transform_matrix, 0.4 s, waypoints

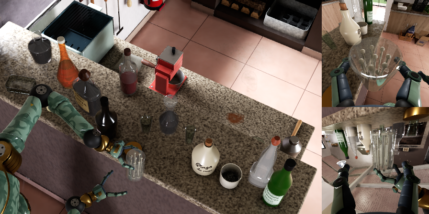R 400 161 112, 84 55 -5, -55 84 0, 83, tips 0 -50 96, 0 49 97. L 462 228 163, 88 -25 -41, -27 -96 0, 60, tips 0 36 96, 0 -35 97. Camera 502 -579 1630, 3 58 -81, 100 -1 3
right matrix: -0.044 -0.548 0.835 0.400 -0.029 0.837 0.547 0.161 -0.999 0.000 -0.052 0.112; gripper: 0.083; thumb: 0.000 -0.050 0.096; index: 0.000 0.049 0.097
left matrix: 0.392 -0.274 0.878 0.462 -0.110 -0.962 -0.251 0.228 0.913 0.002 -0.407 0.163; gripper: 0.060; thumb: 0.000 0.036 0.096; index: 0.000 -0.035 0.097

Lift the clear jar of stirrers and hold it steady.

right matrix: -0.044 -0.548 0.835 0.423 -0.029 0.836 0.547 0.176 -0.999 0.000 -0.052 0.111
left matrix: 0.378 -0.376 0.846 0.459 -0.151 -0.926 -0.345 0.199 0.913 0.002 -0.407 0.156; gripper: 0.045; thumb: 0.000 -0.002 0.086; index: 0.000 0.017 0.070
